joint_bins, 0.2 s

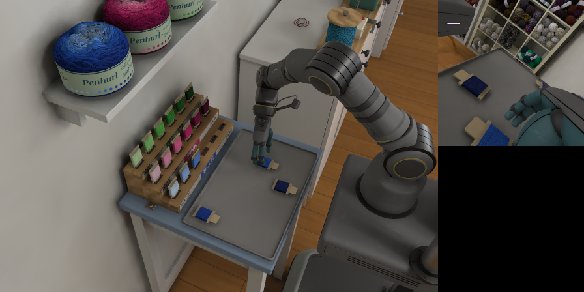R joints -12 43 -40 106 -122 -82 39, 389 -30 39, -19 5 -98, 4 100 4, 43, tips 12 11 104, 18 67 105, 3 67 105. Torso joints 542. Base. Camera 184 726 922, 28 -61 -74, -91 -42 0

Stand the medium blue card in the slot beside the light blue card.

130 132 130 129 132 132 124 132 128 129 128 128 127 128 128 127 128 128 128 128 128
